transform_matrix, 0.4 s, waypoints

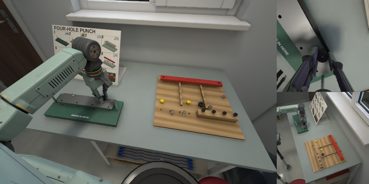R 498 356 63, 0 0 -100, 98 -19 0, 25. Base. Camera 228 34 505, 62 30 -73, 43 -90 0
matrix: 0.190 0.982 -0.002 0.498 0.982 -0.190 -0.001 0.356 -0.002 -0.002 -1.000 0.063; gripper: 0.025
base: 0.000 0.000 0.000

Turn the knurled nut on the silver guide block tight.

matrix: 0.199 0.980 -0.002 0.498 0.980 -0.199 -0.001 0.356 -0.002 -0.002 -1.000 0.063; gripper: 0.038
